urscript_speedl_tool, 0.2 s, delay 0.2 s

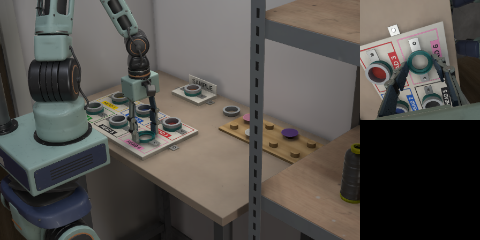R -144 834 1523, 1 100 0, -76 0 -66, 59. Base. Camera 876, -2 47 88, 100 5 0

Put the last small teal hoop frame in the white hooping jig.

speedl(in_tool([0.000, 0.000, 0.000, 0.00, 0.00, 0.00]), a=5)
rq_move(124)
set_base([0.000, 0.000, 0.00])
